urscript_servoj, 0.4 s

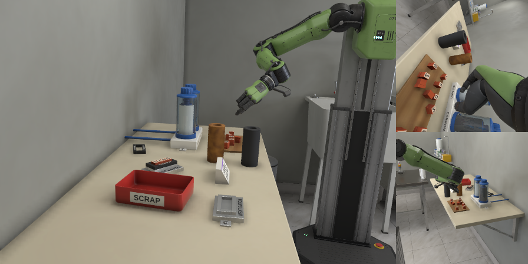R joints -24 63 114 -70 35, 383 -529 133, -10 -65 -75, 98 -19 3, 16, tips 15 25 124, 15 68 125, 6 44 74, -10 40 66. Torso joints 820. Base. Camera 1701 -373 376, -94 -23 -24, -25 97 4
servoj([-0.4164, 1.0954, 1.9910, -1.2139, 0.6160])
rq_move(213)
set_thumb([0.015, 0.025, 0.124])
set_index([0.015, 0.068, 0.125])
set_middle([0.006, 0.044, 0.074])
set_ring([-0.010, 0.040, 0.066])
set_torso([0.820])
set_base([0.000, 0.000, 0.0000])

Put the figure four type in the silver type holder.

servoj([-0.4199, 1.1012, 1.9979, -1.2191, 0.6219])
rq_move(214)
set_torso([0.779])
set_base([0.000, 0.000, -0.0001])
